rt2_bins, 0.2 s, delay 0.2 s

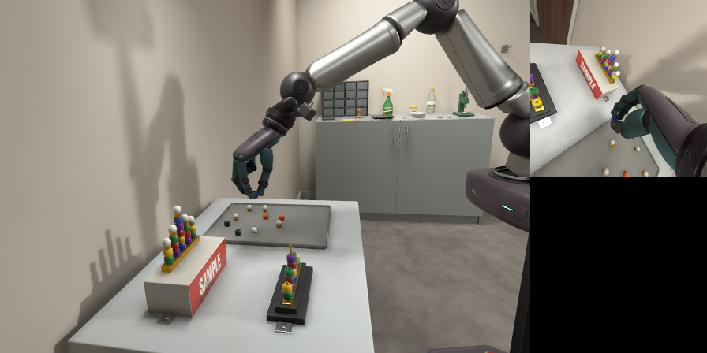R 689 36 137, 0 0 -100, 95 30 0, 6, tips 15 36 125, 24 57 126, 6 57 126, -10 43 56, -22 42 51. Base. Camera 691 768 365, -3 -96 -26, -100 5 -5

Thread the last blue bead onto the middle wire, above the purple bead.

0 117 164 127 128 128 115 255 128 128 128 128 128 128 128 128 128 128 128 128 128 128 128 128 128 128
